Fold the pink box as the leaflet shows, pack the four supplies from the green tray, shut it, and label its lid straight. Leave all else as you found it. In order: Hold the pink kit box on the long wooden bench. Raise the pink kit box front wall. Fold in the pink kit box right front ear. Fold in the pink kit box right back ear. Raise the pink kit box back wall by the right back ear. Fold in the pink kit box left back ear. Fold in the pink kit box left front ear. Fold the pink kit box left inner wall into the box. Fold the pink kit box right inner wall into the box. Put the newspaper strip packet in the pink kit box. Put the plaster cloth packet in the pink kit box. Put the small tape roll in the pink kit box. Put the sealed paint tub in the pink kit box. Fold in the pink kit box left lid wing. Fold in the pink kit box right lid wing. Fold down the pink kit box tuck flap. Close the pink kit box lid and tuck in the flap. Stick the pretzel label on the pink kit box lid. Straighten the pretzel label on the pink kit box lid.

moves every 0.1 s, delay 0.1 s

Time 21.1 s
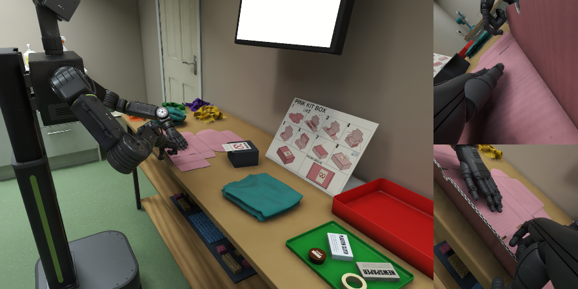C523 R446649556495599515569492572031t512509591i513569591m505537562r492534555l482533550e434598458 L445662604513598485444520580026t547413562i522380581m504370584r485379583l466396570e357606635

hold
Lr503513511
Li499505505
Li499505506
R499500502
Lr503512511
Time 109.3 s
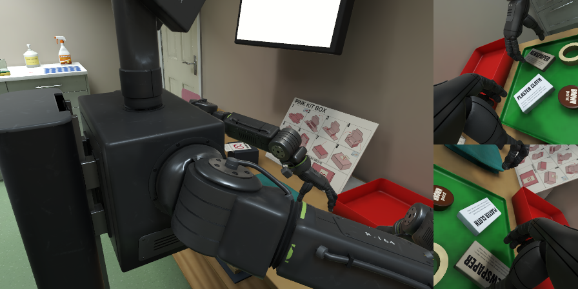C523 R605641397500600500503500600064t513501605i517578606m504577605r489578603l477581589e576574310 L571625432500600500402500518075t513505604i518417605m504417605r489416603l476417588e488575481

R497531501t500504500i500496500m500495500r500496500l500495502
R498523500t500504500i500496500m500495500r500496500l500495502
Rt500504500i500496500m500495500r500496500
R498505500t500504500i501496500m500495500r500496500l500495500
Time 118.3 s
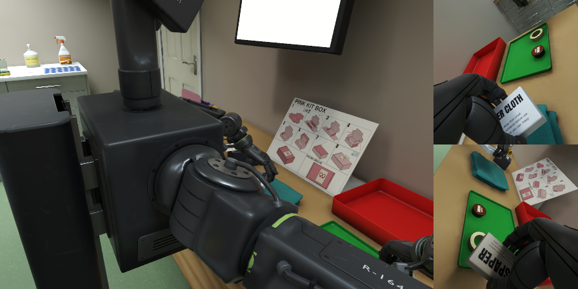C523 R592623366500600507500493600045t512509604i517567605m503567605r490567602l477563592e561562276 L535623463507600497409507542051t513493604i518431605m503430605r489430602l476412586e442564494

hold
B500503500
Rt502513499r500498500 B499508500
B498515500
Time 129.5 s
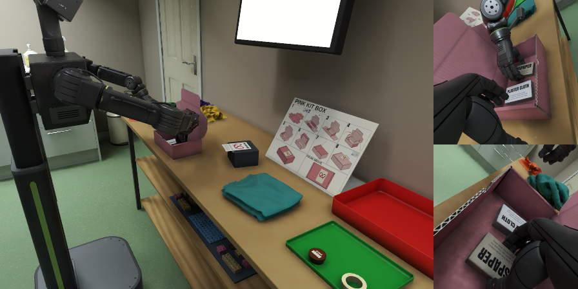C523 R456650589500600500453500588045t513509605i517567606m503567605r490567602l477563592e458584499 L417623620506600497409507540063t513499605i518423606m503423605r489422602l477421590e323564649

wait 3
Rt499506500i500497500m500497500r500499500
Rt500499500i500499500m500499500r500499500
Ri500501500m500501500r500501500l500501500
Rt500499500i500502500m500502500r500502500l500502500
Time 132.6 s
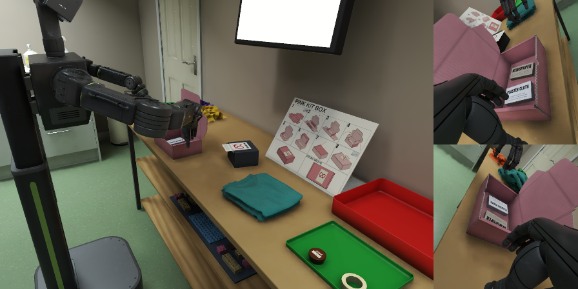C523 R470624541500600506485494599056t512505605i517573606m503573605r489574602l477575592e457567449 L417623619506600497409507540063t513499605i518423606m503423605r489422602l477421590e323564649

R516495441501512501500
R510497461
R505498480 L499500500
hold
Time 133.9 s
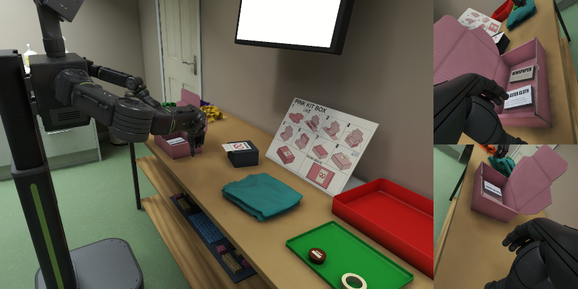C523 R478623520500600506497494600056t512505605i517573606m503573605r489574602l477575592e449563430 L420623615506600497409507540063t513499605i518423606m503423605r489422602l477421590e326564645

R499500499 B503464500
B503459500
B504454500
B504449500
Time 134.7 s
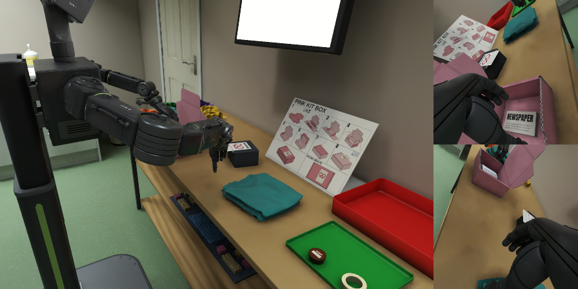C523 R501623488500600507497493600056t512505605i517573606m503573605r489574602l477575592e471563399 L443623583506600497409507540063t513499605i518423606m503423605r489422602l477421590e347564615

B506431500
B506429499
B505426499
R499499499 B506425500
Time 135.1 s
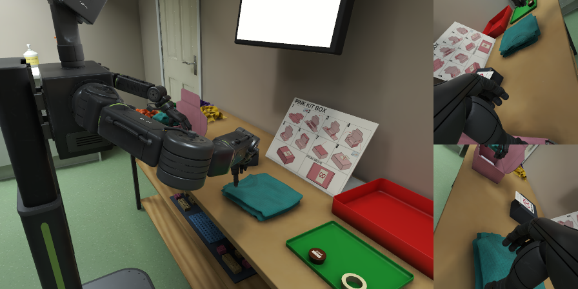C523 R519623464500600507497493600056t512505605i517573606m503573605r489574602l477575592e488563376 L460623560506600497409507540063t513499605i518423606m503423605r489422602l477421590e365564592

B506424500
B506424500
B506424500
B506425500
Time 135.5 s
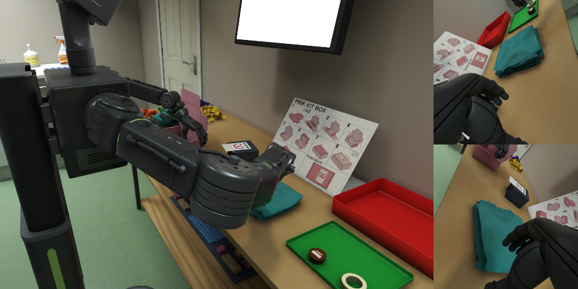C523 R537623438500600507497493600056t512505605i517573606m503573605r489574602l477575592e506563350 L479623534506600497409507540063t513499605i518423606m503423605r489422602l477421590e383564566

B506426500
B505428500
B505431500
B505434500
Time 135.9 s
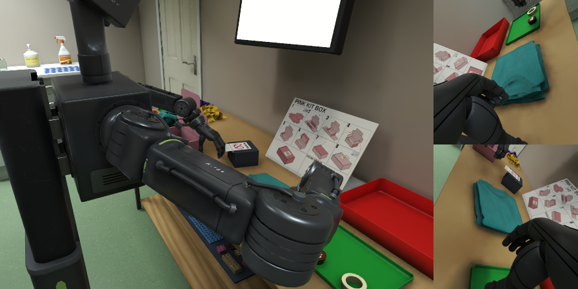C523 R555623413500600507497493600056t512505605i517573606m503573605r489574602l477575592e525563325 L497623509506600498409507540063t513499605i518423606m503423605r489422602l477421590e401564541

B505437500
B505440500
B505444499
B504449500
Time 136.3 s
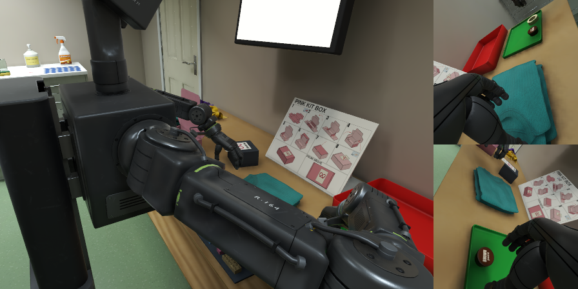C523 R571623392500600507497493600056t512505605i517573606m503573605r489574602l477575592e540563304 L512623488506600498409507540063t513499605i518423606m503423605r489422602l477421590e417564520

B503454500
B503459500
B503464500
B503470500
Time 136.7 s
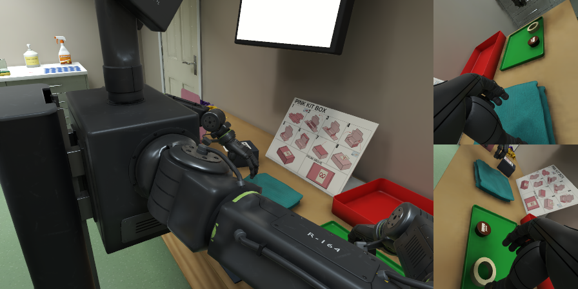C523 R582623376500600507498493600056t512505605i517573606m503573605r489574602l477575592e552563287 L523623472506600498409507540063t513499605i518423606m503423605r489422602l477421590e428564504

B502476500
B501482500
B501488500
hold
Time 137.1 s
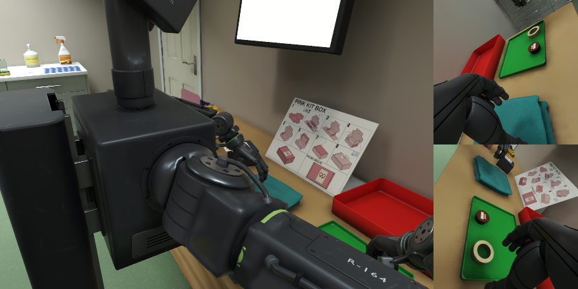C523 R587623369500600507497493600056t512505605i517573606m503573605r489574602l477575592e558563279 L529623465506600498409507540063t513499605i518423606m503423605r489422602l477421590e435564495

hold
hold
hold
hold
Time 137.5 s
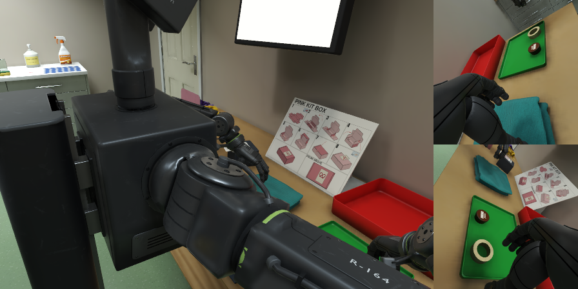C523 R587623369500600507498493600056t512505605i517573606m503573605r489574602l477575592e559563278 L529623465506600497409507540063t513499605i518423606m503423605r489422602l477421590e436564494

hold
R499502508499500500500t500495500i500505500m500505500r500505500l500505498 L509500483500501501500t500501500i499499500r500501500l500501501
R498505517498500500500t500490500i500510500m500510500r500510500l500508497 L518501466501502501500t500497500i499502500m500501500
R497508525497500500500 L526502452501503502500t500500499i500501500
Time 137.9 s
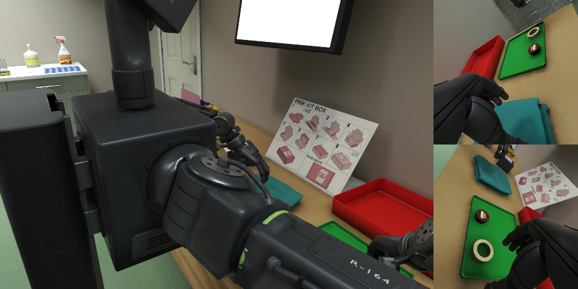C523 R587623370500600507497493600061t512503605i517576606m503576606r489576602l477577591e559563278 L530623463506600497409506540063t513499605i518423606m503423605r489423602l477421590e436564494

R497509528497500500500l499505498 L530502446501503502500t500499500
R497510529497500500500 L531502444501503502500t500494500i500503500m500502500
R496509529497501500500 L531501443501503502500t500499500i500499500m501500500
R496511528497501499500 L530501443501504501500t500501500i500499500e560512487
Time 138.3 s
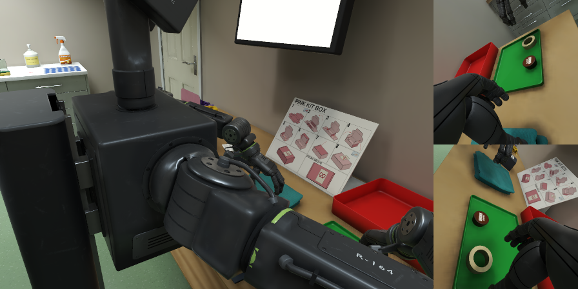C523 R587626378499600503497497600076t512495605i517583606m503583605r489583602l477583588e564565285 L540624447503600498410503544057t513495605i518425606m503425605r489423602l477422591e451568494

R496515525497501499500 L530501443501504501500m500499500
R497527519 L530502444501503502500
R498537512 L529502446501503502500
R499533506 L521501460
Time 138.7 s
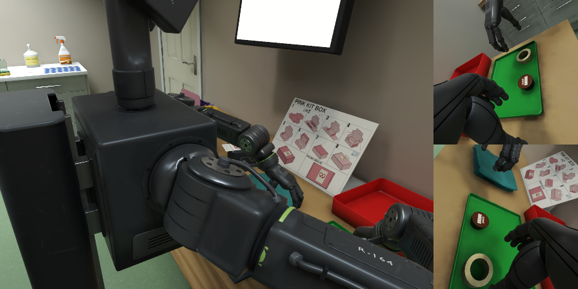C523 R586632385500600500498500600076t512495605i517583606m503583605r489584602l476583588e568569292 L549625430501600499412501547061t512497605i518424606m503424605r489423602l477422591e469572490

hold
hold
hold
R498500500
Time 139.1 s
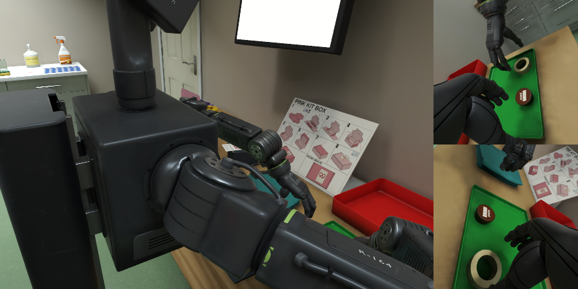C523 R586639386500600500498500600076t512495605i517583606m503583605r489584602l476583588e568572295 L554625422500600500412500548061t512497605i518424606m503424605r489423602l477422591e479574485

hold
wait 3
R498499501 L498500501
hold
hold
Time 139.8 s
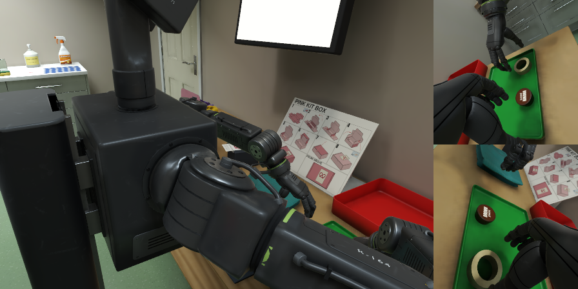C523 R586639386500600500498500600076t512495605i517583606m503583605r489584602l476583588e568573295 L554625422500600500412500548061t512497605i518424606m503424605r489423602l477422591e479575485

hold
hold
R498510501t500505500i500496500m500495500r500495500l500496502
R496521502
R496530502r500495500l500496502e502511511
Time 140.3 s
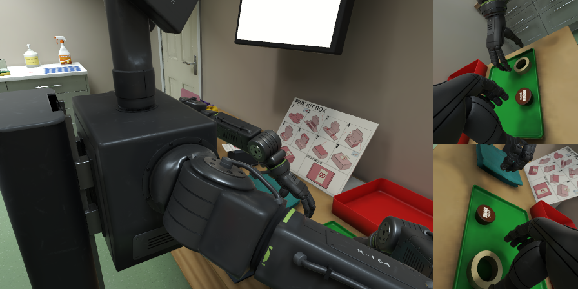C523 R586640387500600500498500600074t512496605i517582606m503582605r489583602l476583589e568573295 L554625422500600500412500548061t512497605i518424606m503424605r489423602l477422591e479575485

R496531501t500504500i500497500m500495500r500495500l501496502
R497523501t500504500i500497500m500495500r500495500l501496502
R498514500t500504500i500497500m500495500r500495500l500496501
Rt500504500i500497500m500495500r500495500l500496501
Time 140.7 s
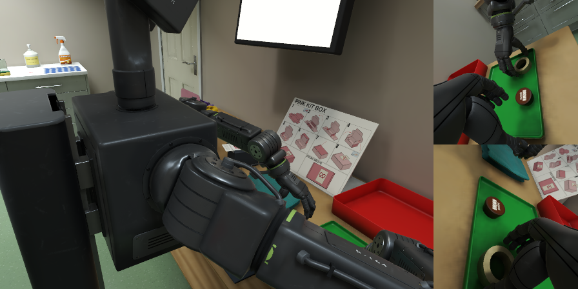C523 R585649387500600500498500600062t512502605i517577606m503576605r489575602l477577591e569576298 L554625422500600500412500548061t512497605i518424606m503424605r489423602l477422591e479575485

R499502500t500504500i500497500m500495500r500495500l500496500
Rt500504500i500497500m500495500r500495500l500499499
Rt500504500i500497500m500495500r500495500l499501499
R499500500t500499500i500497500m500500499r500495500l499502498
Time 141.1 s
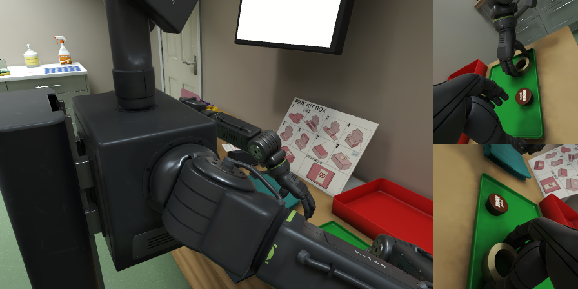C523 R585650387500600500498500600054t513506605i517574606m503570606r490569602l478569593e569577298 L554625422500600500412500548061t512497605i518424606m503424605r489423602l477422591e479575485

Ri500497500m500501500r500495500
Ri500496500r500495500
Rr500495500l500498499
Ri500496500r500499500l500495500
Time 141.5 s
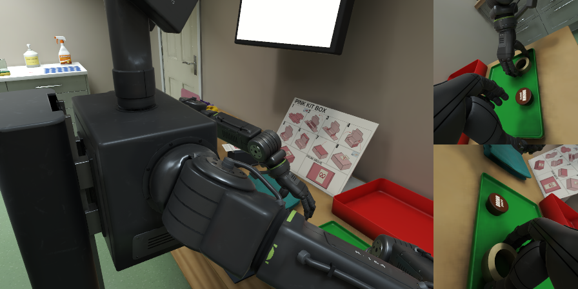C523 R585650387500600500498500600053t513505605i517570606m503571605r489564602l477570592e569577298 L554625422500600500412500548061t512497605i518424606m503424605r489423602l477422591e479575485

Ri500495500r500501500l500494500
Rl500494500
R499498500t500505500i500499499m500499499l500500501
R499497500t500510500i500498499m500497499l500502500
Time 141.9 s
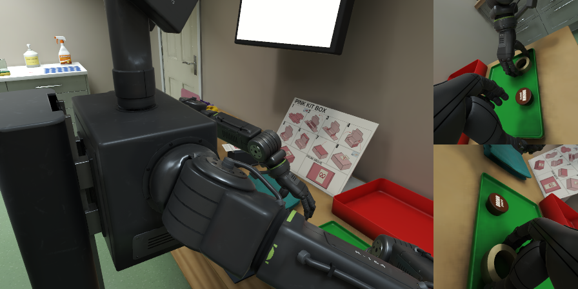C523 R585650387500600500498500600053t513503605i517566606m503571606r489563602l477564591e569577298 L554625422500600500412500548061t512497605i518424606m503424605r489423602l477422591e479575485

Rt501515499i500495499m500496499r500499500
R499497500t501512500
Rt501512499i500491499m500495500r500498500l500498500
Ri500490499r500497499
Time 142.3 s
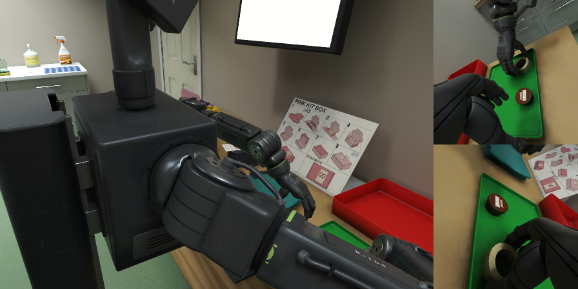C523 R585650387500600500498500600049t513507604i517568605m503569605r489564602l477566592e569577298 L554625422500600500412500548061t512497605i518424606m503424605r489423602l477422591e479575485

Rt500512499
hold
R499497500 Lt500501500m500499500l500499500
R498482500
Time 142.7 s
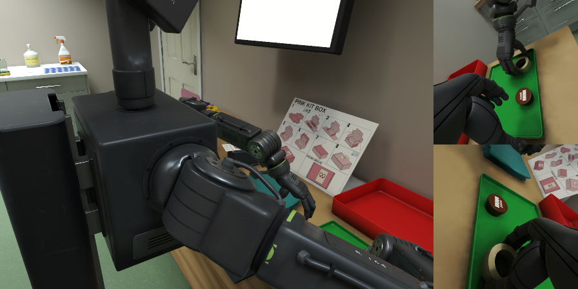C523 R585650387500600500498500600048t513507604i518566605m503568605r489562602l477564592e569576298 L554625422500600500412500548061t512497605i518424606m503424605r489423602l477422591e479575485

R499466499
R499454496 L502500497500502500500
R500450490501500500500 L507500492500503500500
R501453479502499500500 L517502484500506500500
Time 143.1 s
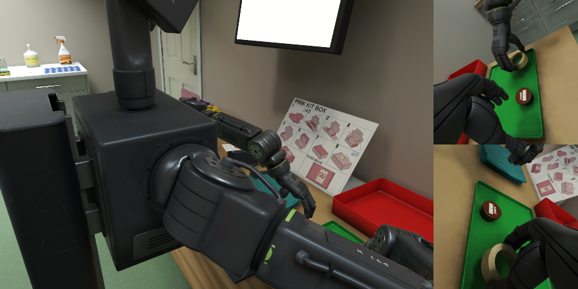C523 R585642387500600500499500600048t513507604i518566605m503568605r489562602l477563592e568573296 L554625422500600500412500548062t512498605i518424606m503423605r489423602l477422591e479575485

R503458468503499500500 L527504475500509500500
R504465458504500501500 L535509468500511500500
R505471455505500501500 L538514465500512499500
R504479460 L530528471500510499500e532512470
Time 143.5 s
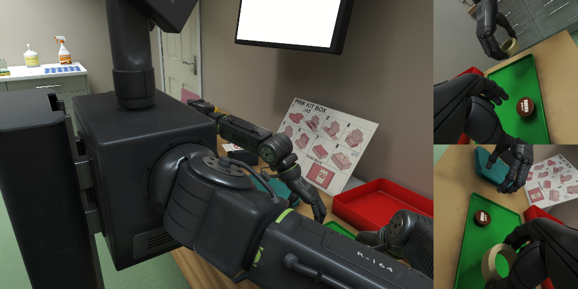C523 R586629379500600503498497600048t513507604i518566605m503568605r489562602l477563592e565567287 L561627416499600500417499555062t512498605i518424606m503423605r489423602l477422591e487575480

R503486470503500500500 L519540481500507499500
R500493483 L509536491
hold
L500510500
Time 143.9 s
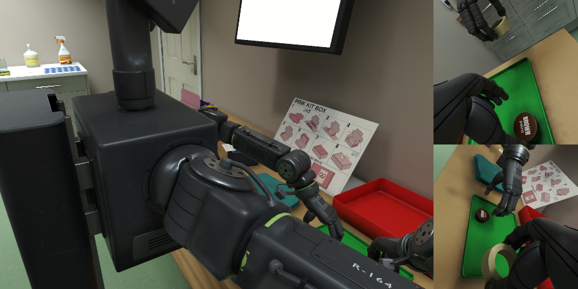C523 R587624368500600507498493600048t513507604i518566605m503568605r489562602l477563592e559563278 L569636409499600500422499563062t512498605i518424606m503423605r489423602l477422591e496580472

R499499499
hold
hold
L499510500t500499500i500502500m500503500r500503500l500503501
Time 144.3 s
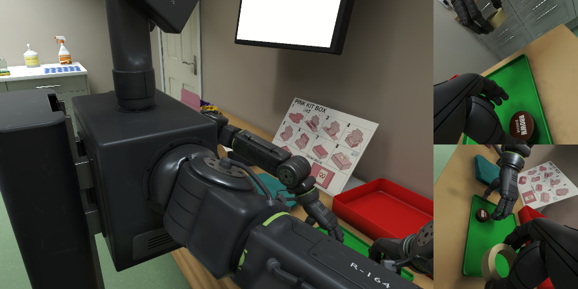C523 R587623368500600507498493600048t513507604i518566605m503568605r489562602l477563592e558563277 L569639408500600500422500563062t512498605i518424606m503423605r489423602l477422591e496581471

L499521500t500496500i500504500m500505500r500505500l500505501
L499530499m500505500r500505500l500505501
L499531499t500496500i500504500m500505500r500505500l500503500
L499523500t500496500i500504500m500505500r500505500l499500499
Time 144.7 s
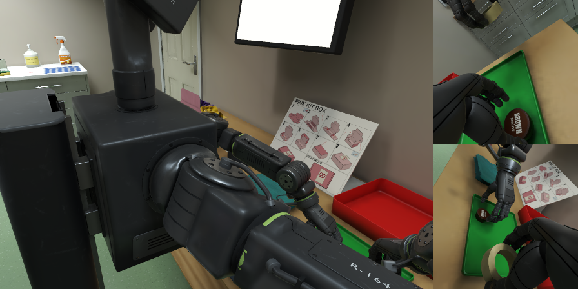C523 R588623367500600507498493600048t513507604i518566605m503568605r489562602l477563592e558563277 L569644408500600500422500563056t513495605i518427606m503427605r489427602l478429593e496584470

Li500504500m500505500r500505500l499498499
L499505500t500496500i500504500m500505500r500505500l499497498
L499502500t500496500i500504500m500505500r500505500l499497498
L499501500t500496500i500505500m500505500r500505500l499496498
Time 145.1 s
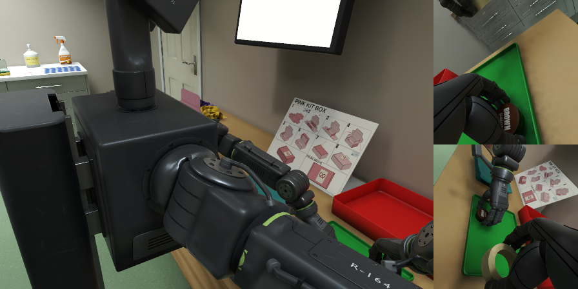C523 R588623367500600507498493600048t513507604i518566605m503568605r489562602l477563592e558563277 L570650408500600500422500563047t513492605i518432606m503433605r489433602l478432593e496587468

Lt500496500i500505500m500505500r500505500l499493498
Lt500501500i500506500m500500499r500505500
Li500506500r500505500
Li500506500r500505500
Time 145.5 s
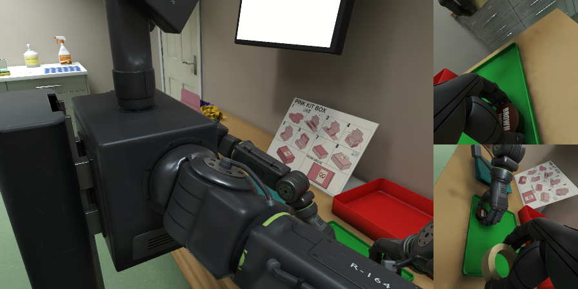C523 R588623367500600507498493600048t513507604i518566605m503568605r489562602l477563592e558563277 L570650408500600500422500563040t513490605i518438606m503436606r489439602l477429593e496587468

Lt500494499i500502499m500502500r500502500
Ri499492499r501500501 Lt501488499i500502499m500503500
Lt501492499i500500499m500502500
Lt500492499i500503499m500502500r500501500
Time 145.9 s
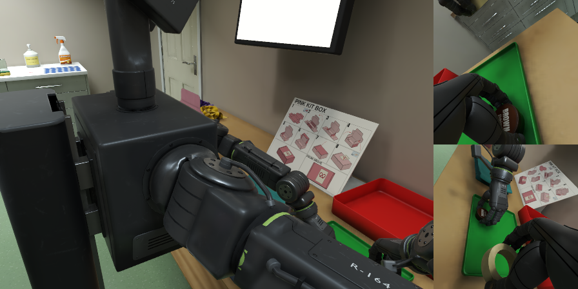C523 R588623367500600507498493600048t513507604i518566605m503568605r489562602l477563592e558563277 L570650408500600500422500563039t513489604i518439605m503437605r489443602l477428593e496587468

Rm501496499r500498500 Lt500492499i500505499
Lr500502499
Lt499491499m500504499
hold
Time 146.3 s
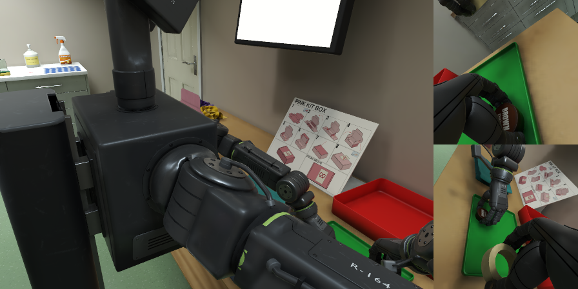C523 R588623367500600507498493600048t513507604i517566605m504567605r490562603l477563592e558563277 L570650408500600500422500563038t513488604i518439605m503437605r489442602l477428592e496587468

Lt499490499i499505499
hold
hold
L499480500
L498463501t500489499i500506499
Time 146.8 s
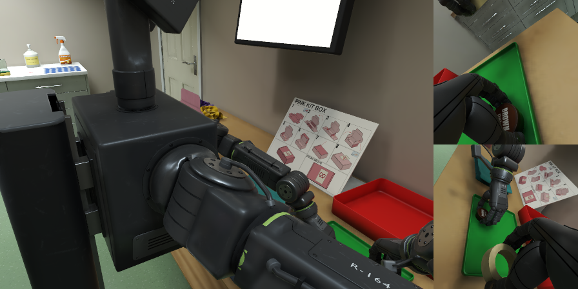C523 R588623367500600507498493600048t513507604i517566605m504567605r490562603l477563592e558563277 L570650408500600500422500563038t513488604i517439605m503437605r489443602l477427592e496587468

L495450505m501504499e499474515
L491450511500499499500e494472520
L483457522500497499500t499488498
L475467534499495499500
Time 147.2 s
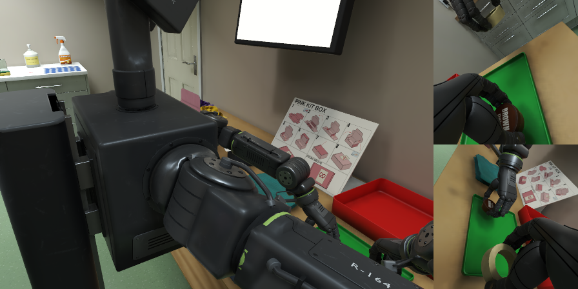C523 R588623367500600507498493600048t513507604i517566605m504567605r490562603l477563592e558563277 L569638409500600500422500563037t513488604i518440605m503437605r489443602l477427592e495581472

L467477545499494499500
L461484554499493499500
L457488559499492499500
L456490561499492499500
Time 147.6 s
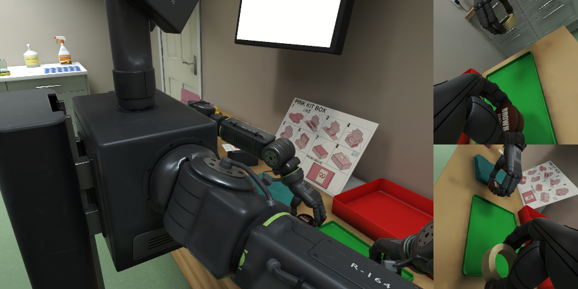C523 R588623368500600507498493600048t513507604i517566605m504567605r490562603l477563592e558563277 L561630421502600499419502558037t512488604i518440605m504437605r489443602l477427592e484576482

L455491561499492499500e433485528
L455492561499492499500e432483523
L455492561499492498500e431481518
L455492562499492498500
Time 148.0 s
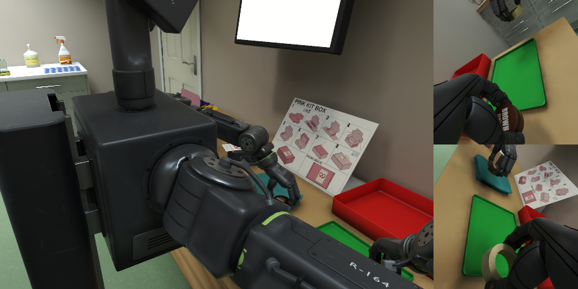C523 R587623368500600507498493600048t513507604i517566605m504567605r490562603l477563592e558563277 L547627439504600498414504551037t512488604i518440605m504437605r489443602l477426592e463572491

L455491562499492499500
L457491559499492499500
L468493543499494499500
Rt501513499m500497499r500498499
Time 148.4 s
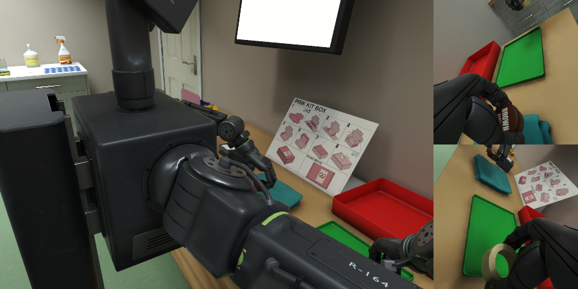C523 R587623368500600507498493600048t513507604i517566605m504567605r490562603l477563592e558563277 L534624458506600498410506543037t512488604i518440605m504437605r489443602l477426592e442566494

Lt501488499m500505499
hold
hold
R499499500
